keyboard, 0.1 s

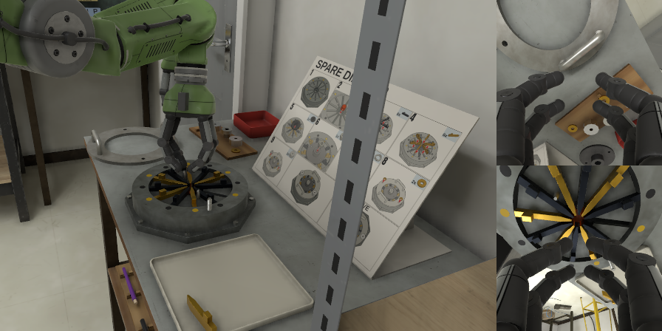R -93 370 737, -1 96 -27, 99 -3 -15, 13, tips 18 -14 146, 18 15 147, -18 13 146, -18 -13 146. L -155 363 1060, 0 100 0, 23 0 97, 34, tips 18 25 147, 18 -25 147, -18 -25 147, -18 25 147. Base. Camera 472, 3 44 90, 100 -6 0

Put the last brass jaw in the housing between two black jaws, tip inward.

R> d1 f1 s21 e10 l1 x1 L> x1
